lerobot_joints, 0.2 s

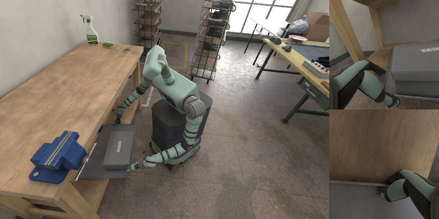R joints 17 38 -4 61 -130 39 -46, 455 -473 269, 83 18 -53, -52 -11 -85, 0, tips 17 37 103, 18 48 104, 4 48 104. L joints 30 10 -12 80 46 -36 16, 552 72 357, 2 -55 -84, -100 7 -7, 68, tips 13 2 104, 18 -77 107, 4 -80 105. Torso joints 19. Camera 771 634 1490, -50 -55 -67, -78 62 7
{"right_j1.pos": 17.3, "right_j2.pos": 37.9, "right_j3.pos": -4.3, "right_j4.pos": 60.8, "right_j5.pos": -129.8, "right_j6.pos": 39.3, "right_j7.pos": -45.8, "right_grip.pos": 0, "right_thumb_x.pos": 17.1, "right_thumb_y.pos": 37.4, "right_thumb_z.pos": 103.0, "right_index_x.pos": 17.8, "right_index_y.pos": 48.4, "right_index_z.pos": 104.3, "right_middle_x.pos": 3.9, "right_middle_y.pos": 48.3, "right_middle_z.pos": 104.4, "left_j1.pos": 29.5, "left_j2.pos": 10.0, "left_j3.pos": -12.1, "left_j4.pos": 79.8, "left_j5.pos": 45.6, "left_j6.pos": -36.2, "left_j7.pos": 16.4, "left_grip.pos": 84, "left_thumb_x.pos": 12.9, "left_thumb_y.pos": 1.5, "left_thumb_z.pos": 104.3, "left_index_x.pos": 17.8, "left_index_y.pos": -77.1, "left_index_z.pos": 107.5, "left_middle_x.pos": 3.6, "left_middle_y.pos": -80.5, "left_middle_z.pos": 105.3, "t1.pos": 19.2}

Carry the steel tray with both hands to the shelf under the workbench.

{"right_j1.pos": 17.5, "right_j2.pos": 37.9, "right_j3.pos": -4.2, "right_j4.pos": 60.4, "right_j5.pos": -129.4, "right_j6.pos": 39.3, "right_j7.pos": -46.2, "right_grip.pos": 0, "right_thumb_x.pos": 21.3, "right_thumb_y.pos": 65.4, "right_thumb_z.pos": 86.0, "right_index_x.pos": 16.6, "right_index_y.pos": 26.9, "right_index_z.pos": 93.0, "right_middle_x.pos": 4.2, "right_middle_y.pos": 33.3, "right_middle_z.pos": 93.4, "left_j1.pos": 31.2, "left_j2.pos": 10.5, "left_j3.pos": -13.0, "left_j4.pos": 81.4, "left_j5.pos": 43.2, "left_j6.pos": -38.0, "left_j7.pos": 28.5, "left_grip.pos": 84, "left_thumb_x.pos": 13.1, "left_thumb_y.pos": 1.6, "left_thumb_z.pos": 104.3, "left_index_x.pos": 18.1, "left_index_y.pos": -80.3, "left_index_z.pos": 105.4, "left_middle_x.pos": 3.3, "left_middle_y.pos": -80.7, "left_middle_z.pos": 104.9, "t1.pos": 18.6}
